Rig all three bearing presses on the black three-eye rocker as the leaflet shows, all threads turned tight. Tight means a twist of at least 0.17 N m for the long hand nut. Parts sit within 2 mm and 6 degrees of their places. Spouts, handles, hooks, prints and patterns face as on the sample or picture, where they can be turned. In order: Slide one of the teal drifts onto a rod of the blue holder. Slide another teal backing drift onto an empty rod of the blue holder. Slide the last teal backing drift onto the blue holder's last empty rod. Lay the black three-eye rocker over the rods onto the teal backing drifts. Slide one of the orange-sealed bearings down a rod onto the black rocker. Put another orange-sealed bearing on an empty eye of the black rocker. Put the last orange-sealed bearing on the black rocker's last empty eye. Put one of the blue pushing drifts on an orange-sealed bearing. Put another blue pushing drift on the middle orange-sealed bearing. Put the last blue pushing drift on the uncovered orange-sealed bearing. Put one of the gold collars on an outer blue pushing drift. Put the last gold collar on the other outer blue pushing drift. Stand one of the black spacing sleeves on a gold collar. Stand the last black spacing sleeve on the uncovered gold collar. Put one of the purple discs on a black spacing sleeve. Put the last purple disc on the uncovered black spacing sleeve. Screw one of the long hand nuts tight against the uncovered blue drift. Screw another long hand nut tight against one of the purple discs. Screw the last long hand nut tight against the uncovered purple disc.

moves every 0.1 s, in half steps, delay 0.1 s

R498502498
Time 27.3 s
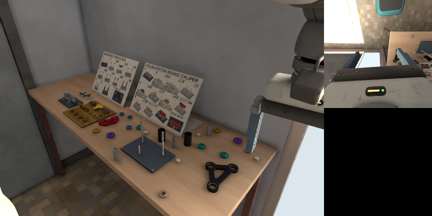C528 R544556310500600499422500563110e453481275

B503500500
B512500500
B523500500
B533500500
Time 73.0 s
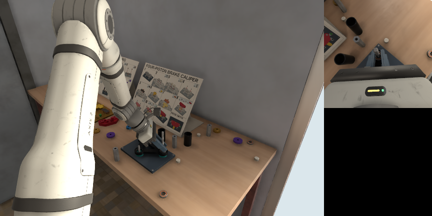C528 R499630413562579501502500400015e459509358

R500446498500500502519
R500418498500502500500
R500396498500504502500
R499388496501508504500
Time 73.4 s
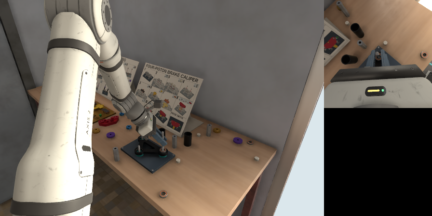C528 R499620412561579500501499400019e459503352

R501398492501514506500
R501434484501522508500
R501476470500528510506
R500520441500524510500
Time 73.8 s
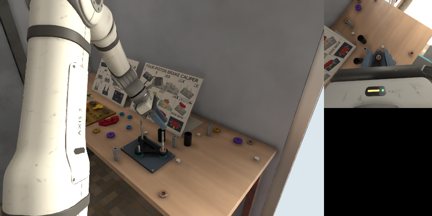C528 R499600410557582495492500400034e459495340

R500548415501518508500
R497566398501516506500
R495574396501518506500
R496580400503522509500
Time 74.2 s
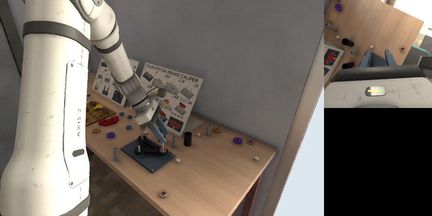C528 R498608395551585488477500403040e461493336

R496582402502526511500
R495582406502526511500
R496578414503524509500
R497562435503520507500
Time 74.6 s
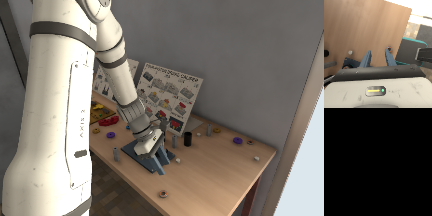C528 R498625375543589482461500408040e464494338

R499542457503514505500
R499522480
R499508494500502502500
hold
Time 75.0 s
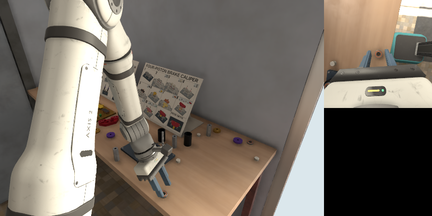C528 R497635365538590480452500412040e467497341

hold
R502508500
R500518502
R500522502
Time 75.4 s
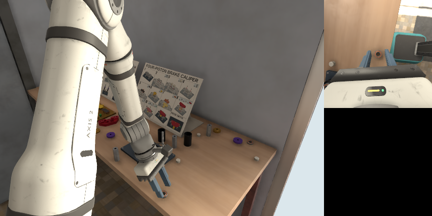C528 R497635365537590479452500412040e467497342

R500518502
R500510500
hold
hold
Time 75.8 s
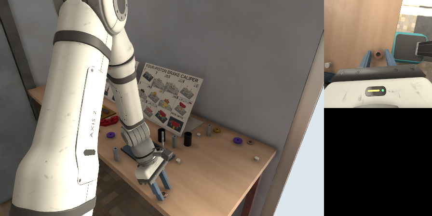C528 R497639365537590479452500412040e468499345

R500500500500500500460
hold
hold
hold
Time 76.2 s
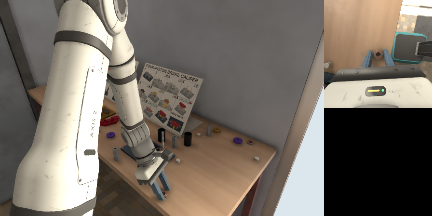C528 R497639365537590479452500412028e468499345

hold
hold
R500496500
R500482500
R497466506500498500500
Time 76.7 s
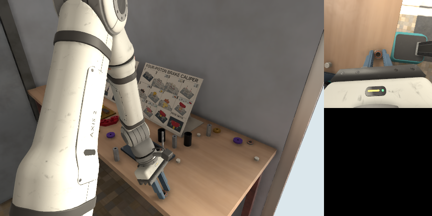C528 R497639365537590479452500412025e468499345

R488454522500492500500
R478450545500484500500
R465456573500474500500
R456468592500468500500
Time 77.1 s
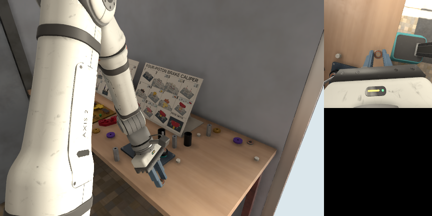C528 R494629372539590482459499409025e465495339

R451474601500464500500
R450476603500462500500
R450476603500462500500
R451480601502464500500
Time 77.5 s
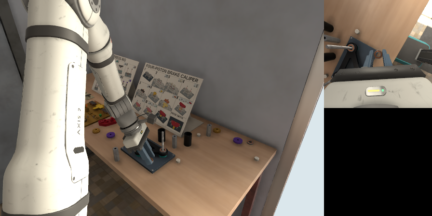C528 R486624390542590491480499402025e458496341

R453486598502466500500
R459496586502468500500
R471506564500478500500
R482516537500486500500
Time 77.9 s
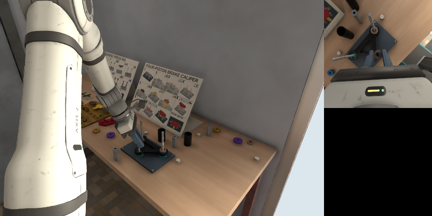C528 R475622411543590502507499400025e453500347

R493512517
hold
hold
hold
R500512498
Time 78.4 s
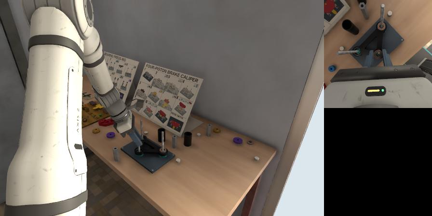C528 R474624414543590504510499401025e452502350

R500524498
R500532498
R500530500
R500522500
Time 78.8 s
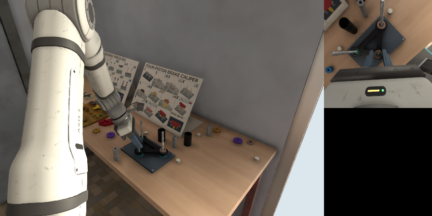C528 R474628414543590504510499401025e452504352

R498516500
hold
hold
hold
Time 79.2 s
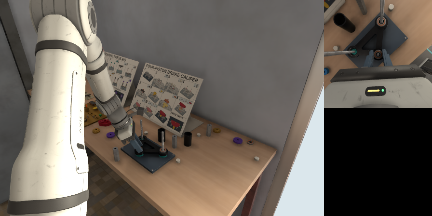C528 R474631414543590504510499401025e451506354

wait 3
R500498500
hold
hold
R500498500500500500510
R500498500500500500509
hold
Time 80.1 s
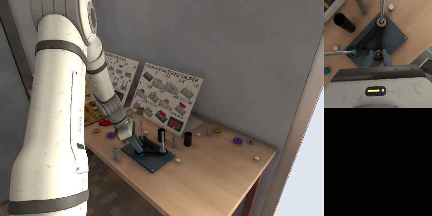C528 R474631414543590504510499401025e451506354

hold
R500496500
R500488500
R502486498
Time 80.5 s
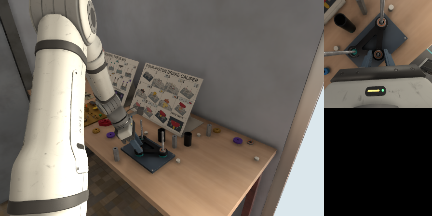C528 R474631414543590504510499401034e452506354

R506490499
hold
R504500501
hold
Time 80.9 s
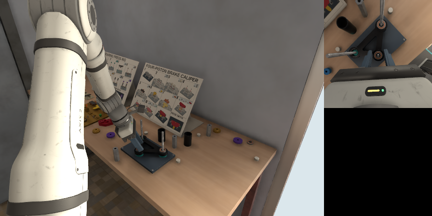C528 R475629414543590504510499401034e452505353

R502500500500500500481
hold
R500500500
hold
hold
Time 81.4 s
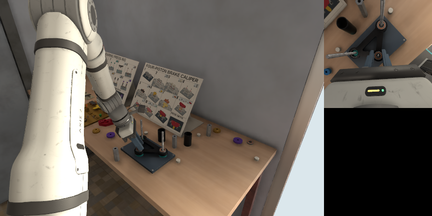C528 R475629414543590504510499401018e452505353

hold
R500502500
R500508500
R500514500
R502516500
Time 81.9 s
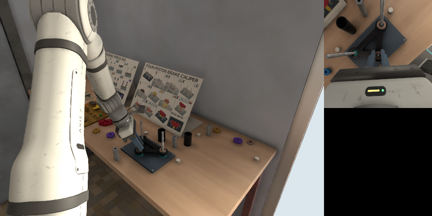C528 R475630414543590504510499401015e452505354

R502518500
R504524501
R504526499
hold
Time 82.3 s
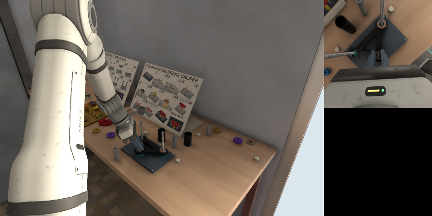C528 R475631414543590504510500401015e452506355

hold
R502508500
R500488500
R500472500
R503458494502498500519
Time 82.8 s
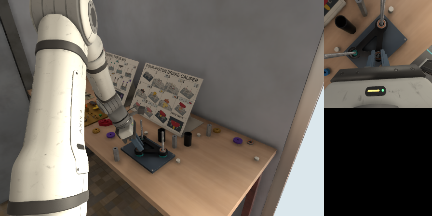C528 R475630415543590503510499401015e452505354

R518456479503490496500
R537462462502482490500
R564472446503474484500
R584482437503470482500
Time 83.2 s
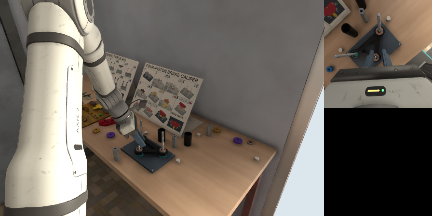C528 R478622411545589507517500401028e454499346

R601492444505470485500
R609498457504474487506
R615504477504482490500
R618506496501488494500
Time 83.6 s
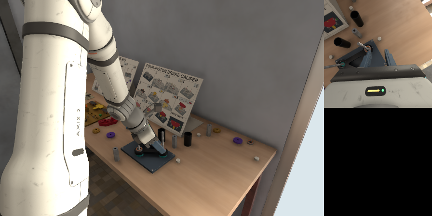C528 R498620400552583520536500407040e461494337

R619506514501492496500
R620506524501494496500
R616508534
R615510540500498498500
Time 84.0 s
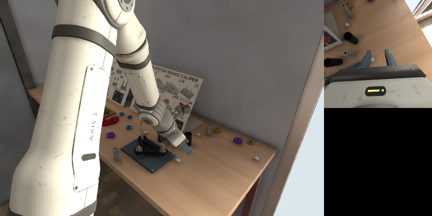C528 R522621401553582524543499410040e473496339

R614510544
R614510547502498498500
R611510549502496498500
R611512551
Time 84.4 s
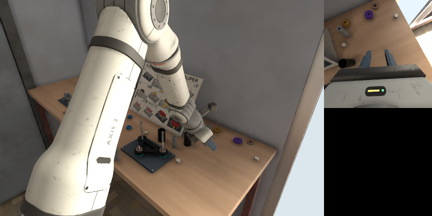C528 R545623409553581525544499410040e486503344

R611514553500496498500
R608514555500494498500
R608514557502494498500
R606516556503494496500
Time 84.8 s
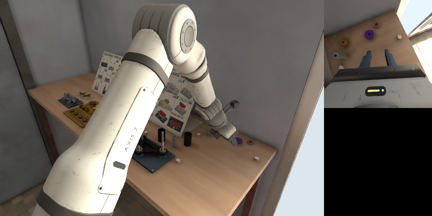C528 R568627419552581526547499412040e498514350

R602522556503494496500
R593524552502494498500
R568524540502496498500
R542522525
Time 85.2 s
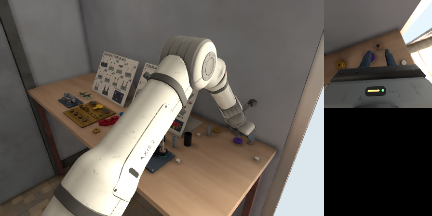C528 R586630429552580529550499413040e510529355

R516512513500498498500
R505504505
hold
hold
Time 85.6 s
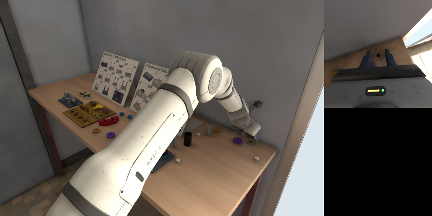C528 R594634433552580530552499414040e513535357

hold
hold
R498498502
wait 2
R500500500
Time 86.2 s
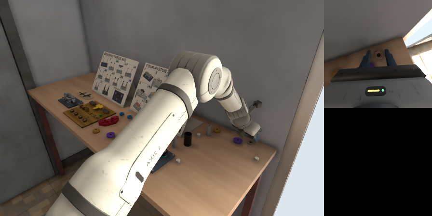C528 R594634433552580530552499414040e513536357

hold
R500502500
R500510500
R500520498
R500524498
R500520498500500500460
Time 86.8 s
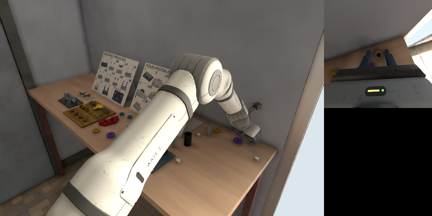C528 R594637433552580530552499414040e514537358

R500510500
hold
hold
hold
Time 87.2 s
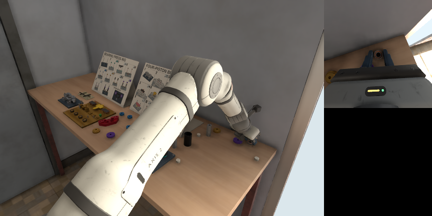C528 R594639433552580530552499414026e514538358

hold
R500496500
R498480500
R492462499
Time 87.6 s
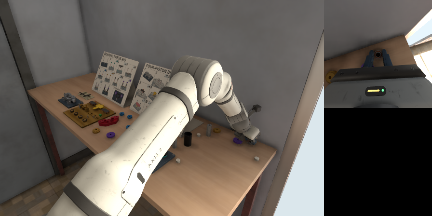C528 R594639433552580530552499414025e514538358

R468444499
R439440500
R408446503
R390458502
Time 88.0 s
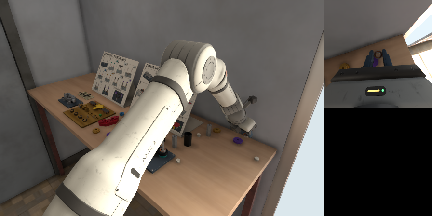C528 R586627433552580530552499414025e509530356

R382468501
R380474500500502502500
R380476502
R380476502
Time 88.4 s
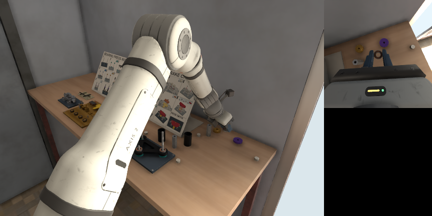C528 R562621434552580530551499414025e496517354

R380474502
R380472500
R380470502
R382470503
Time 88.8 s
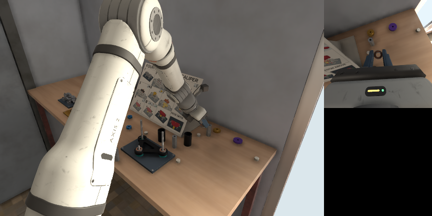C528 R538615434553580530551499414025e482508352

R382470501
R382472501
R380472502
R382472503
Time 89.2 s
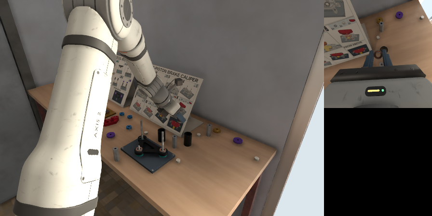C528 R513609434553579530551499414025e469502349

R382472503
R382476503
R386482501500498500500
R396492501
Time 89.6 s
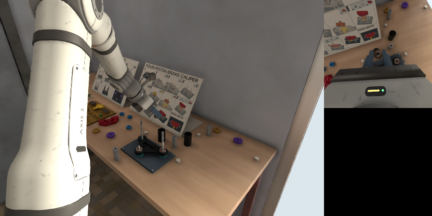C528 R489604435553579530551499414025e458499346

R425504502
R455514503
R482514501
hold
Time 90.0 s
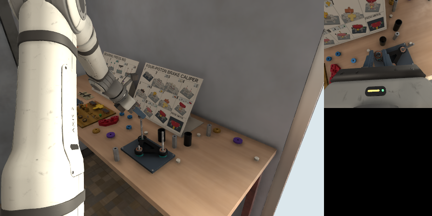C528 R475605435553579531551499414025e451499346

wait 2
R500500500
hold
R500506500
R500520500
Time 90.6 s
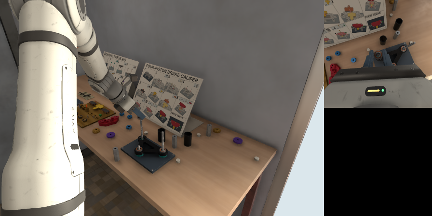C528 R475605435552579531551499414025e450499346

R500542500
R500562502
R500576500
R500580500
